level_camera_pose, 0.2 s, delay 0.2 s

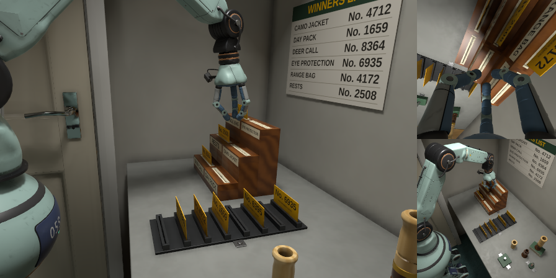R 78 139 822, 12 99 3, 95 -13 28, 22, tips 0 -19 146, 16 9 146, -16 10 147. Base. Camera 364, 0 25 97, 100 -2 0
R519535456512599503595487528022t500500500i500500500m500500500 B500500500

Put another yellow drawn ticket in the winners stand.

R513545432510599503595490528023t500499500i499500500m500501500
